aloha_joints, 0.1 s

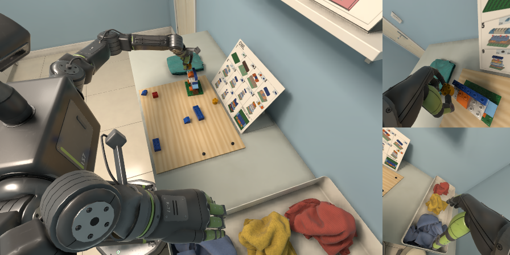R joints 3 124 27 128 -74 64 -128, 370 -261 414, 0 0 -100, 100 0 0, 96, tips 15 -12 123, 21 106 124, 4 106 125, -13 107 122, -28 104 102. L joints 57 73 -62 83 46 -73 75, 493 583 141, 0 0 -100, -50 -87 0, 15, tips 17 -26 107, 17 -67 108, 6 -45 63, -10 -42 56, -22 -41 51. Torso joints 437. Base. Camera 377 -349 820, 7 59 -80, 99 -16 -3
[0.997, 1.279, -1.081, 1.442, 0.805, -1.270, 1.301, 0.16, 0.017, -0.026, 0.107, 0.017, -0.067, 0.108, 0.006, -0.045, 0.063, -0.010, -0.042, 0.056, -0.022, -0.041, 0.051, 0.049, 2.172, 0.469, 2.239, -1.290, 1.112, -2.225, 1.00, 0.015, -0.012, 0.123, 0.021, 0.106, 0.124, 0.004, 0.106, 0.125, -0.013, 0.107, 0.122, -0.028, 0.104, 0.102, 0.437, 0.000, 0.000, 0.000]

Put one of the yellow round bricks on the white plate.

[0.993, 1.280, -1.082, 1.444, 0.804, -1.265, 1.301, 0.00, 0.018, -0.034, 0.104, 0.019, -0.057, 0.104, 0.006, -0.045, 0.063, -0.011, -0.043, 0.056, -0.021, -0.041, 0.051, 0.048, 2.172, 0.469, 2.239, -1.290, 1.112, -2.226, 1.00, 0.015, -0.012, 0.123, 0.021, 0.106, 0.124, 0.004, 0.106, 0.125, -0.013, 0.107, 0.122, -0.028, 0.104, 0.102, 0.437, 0.000, 0.000, 0.000]
